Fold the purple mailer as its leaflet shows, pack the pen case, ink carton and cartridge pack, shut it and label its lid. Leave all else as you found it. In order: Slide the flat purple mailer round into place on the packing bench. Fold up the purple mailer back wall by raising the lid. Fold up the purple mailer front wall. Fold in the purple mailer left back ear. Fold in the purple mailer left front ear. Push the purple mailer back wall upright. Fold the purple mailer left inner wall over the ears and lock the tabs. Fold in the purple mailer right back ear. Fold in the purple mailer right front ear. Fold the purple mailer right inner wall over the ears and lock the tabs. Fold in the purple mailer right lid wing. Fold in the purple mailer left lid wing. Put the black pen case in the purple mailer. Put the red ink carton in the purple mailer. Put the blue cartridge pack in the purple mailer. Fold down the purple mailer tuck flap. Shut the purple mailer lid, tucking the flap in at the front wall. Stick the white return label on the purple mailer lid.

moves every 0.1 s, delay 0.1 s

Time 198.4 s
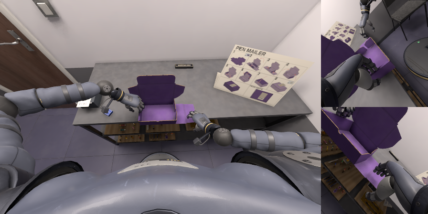C560 R548654309493598520467479592071t515504624i521590626m504590625r487590622l473590609e630576261 L462643327503600502400502506026t515474625i521433626m504433625r488432621l473431610e379566287 E497560

R504524479509515502500t500497500i500503500m500503500r500504500l500505498 Li500507498
R503526479509515502500t500494500i500506500m500506500r500506500l499507497
R503526481509515502500t500496500i500503500m500504500r500503500l499505498
R502525488512510502500t500493500i500506500m500507500r500506500l499506497
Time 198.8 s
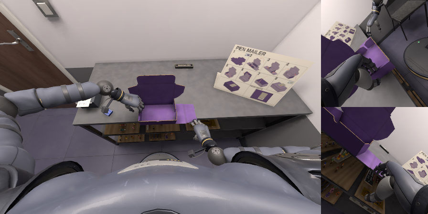C560 R550664300497594534489466593083t515498624i521596626m504596625r487597622l473596607e626587255 L462643327502600502400502506026t515474625i521433626m504433625r488432621l473431610e379566287 E497560

R501524494515505501500t500496500i500503500m500504500r500504500
R500524499516503500500t500495499i500505499m500506500r500506500l500506497
R499524502516502500500i500504499e479526496 Lm499480506
R498522506515501500500t500495499i500505499m500505500r500505500l499506497e479524499
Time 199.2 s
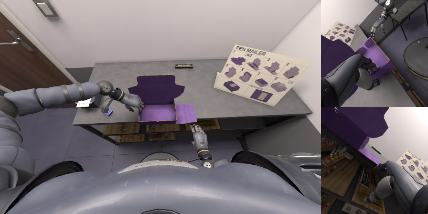C560 R551674298499584555497445584096t515492624i521602625m504603625r487603622l472600604e619599250 L462643327502600502400502506026t515474625i521433626m504433625r488432621l473431610e379566287 E497560

R498518511513501500500e481520501 Li500508498
R498511520507501500500l500501499
R498504527
R499500520500500500500
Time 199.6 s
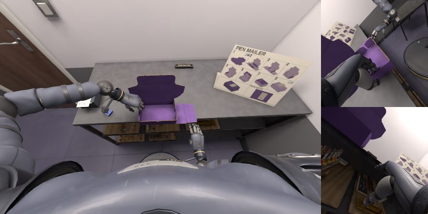C560 R550679305499574567498433574096t515487623i521605625m504606625r487607622l472603603e611607251 L462643327502600502400502506026t515474625i521433626m504433625r488432621l473431610e379566287 E497560

Lm498480506
R500500502
hold
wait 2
R500489502
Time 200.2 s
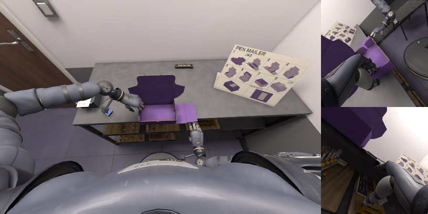C560 R550679308499574567498433574096t515487623i521605625m504606625r487607622l473601604e611607252 L462643327502600502400502506026t515474625i521433626m504433625r488432621l473431610e379566287 E497560

R500477502t500501500i500499500r500499500l499503499 Li501508497
R502471502498500500500t500506502i500497501m500499500
R505470502496499500500t500503501i500499500m500497500r500497500l499501500 Lm498479506
R507468502495498500500 Lm498477506
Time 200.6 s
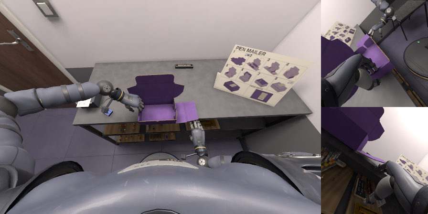C560 R550671308499575566498434575096t515489623i521601626m504605626r487606622l472603603e615603252 L462643327502600502400502506024t515474625i522434625m504435625r488432621l473431610e379566287 E497560

R506468503494498500500t500502500i500500499m500497499r500497500l500498501e520473505 Li499506499m498476506
R498469506492496499500t500505501i500502499m500501499r500497500l500498501 Li499505499m498475506
R488470508491493499500t500514502i500498500m500499500r500496500l500498501 Li499504499m498474506
R484470509490492499500t501525502i500492501m500495500
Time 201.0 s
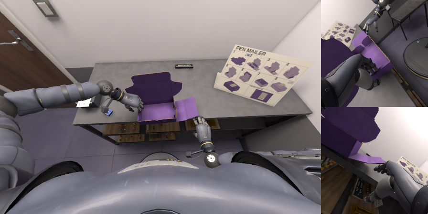C560 R552657308497581559495441581091t515494624i521597627m504601625r487602622l472600605e624592254 L462643327502600502400502506023t515474625i521436624m504436624r488432621l473431610e379566287 E497560

R483472508490491499500t501527501i500491501m501493500r500496500l500499501 Li500503500m498474506
R484476509491489498500t501528498i500490500m501492500 Lm499474506
R486480510491487498500t501518496i500494498m500493500r500496500l500498501 Li500493503m501511498
R488485511492485498500t499484498i500501496m500492500r500490500l500492503 Li500488504m502520496
